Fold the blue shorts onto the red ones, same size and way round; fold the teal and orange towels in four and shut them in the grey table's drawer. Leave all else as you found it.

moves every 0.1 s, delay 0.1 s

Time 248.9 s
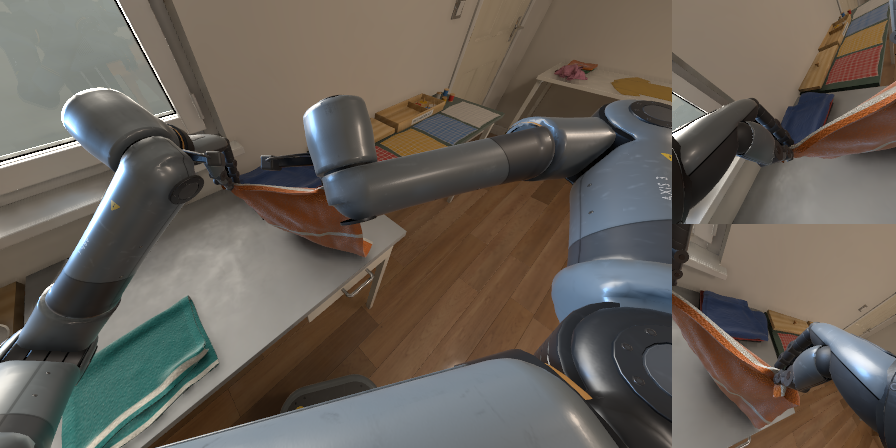C550 R494579340499599514497486599001t516538625i524556626m506554626r487548621e587541313 L441578342500599515499515401000t515462625i524445626m506445625r487452621e395595261 E488550

R497469507504493500500 L494469483503491500500
R497469506505493500500 L494468485504491501500
R497468505505494500500 L495467486504492501500e492478510
R497467503505494501500 L495467487504493501500e483468505
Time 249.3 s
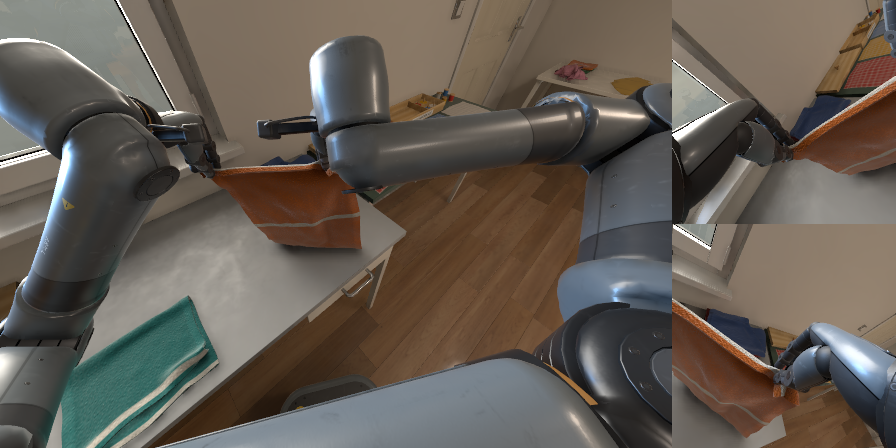C550 R493565343497598521486479597001t516538625i524556626m506555626r487548621e589537311 L439564335498598521512521403000t515462625i524445626m506445626r487452621e395590265 E488550

R496466502505494501500 L494467488505493502500e480463502
R495467501505494501500 L493466488505493502500e481461500
R494468501505494501500 L494468490504493502500e482460498
R495471500504495501500 L495471492504494501500e483460494
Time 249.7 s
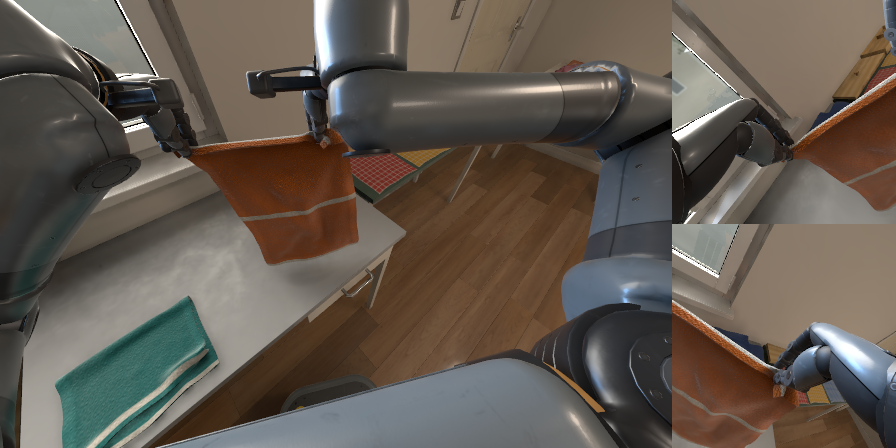C550 R490549344492596528476471593001t517538625i524556626m506555626r487548621e589532309 L437548329493596528523529407000t515462625i524445626m506444626r487452621e387575267 E488550

R496477500503496501500 L495477494503495501500e486466492
R497483500503497500500 L496482495502496501500e489473492
R498490500 L497490497e494482494
L498496499
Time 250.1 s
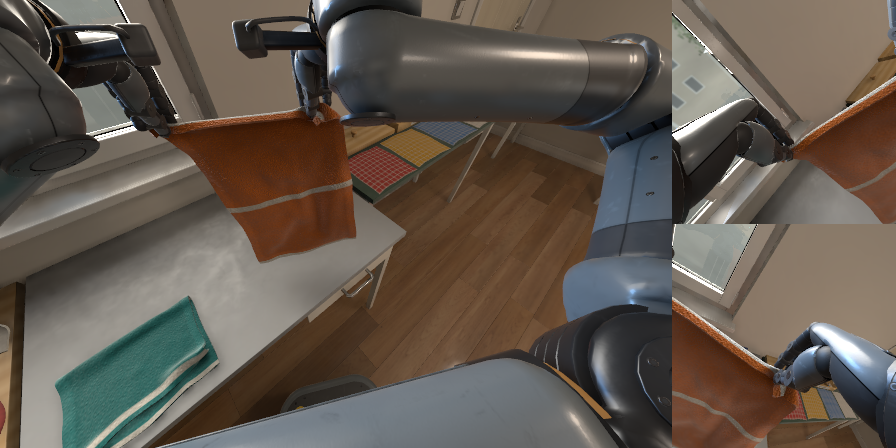C550 R487540343490594532471466589001t517538625i524556626m506555626r487548621e588529309 L435539327490594532528534410000t514462625i524445626m506444626r487452621e381560264 E488550

L498499501500500500500
L499501501
L499501500
hold
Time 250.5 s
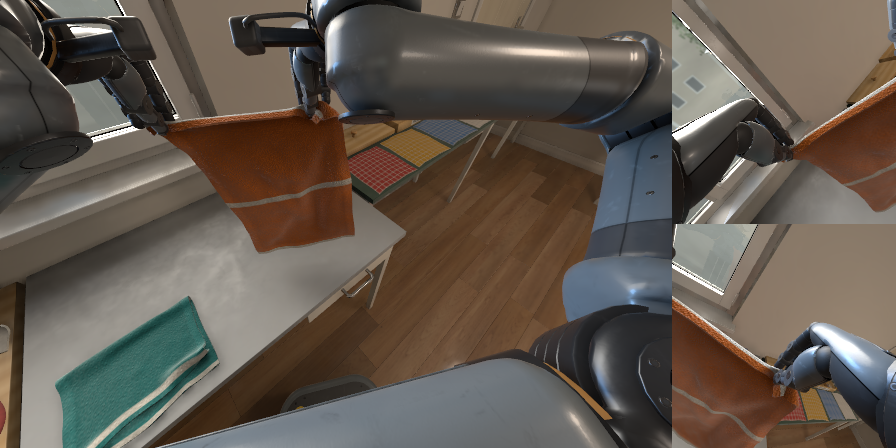C550 R487539343490594532470466589001t517538625i524556626m506555626r487548621e588529309 L435538326490594532529534410000t514462625i524445626m506444626r487452621e381559263 E488550

hold
hold
hold
B498500505
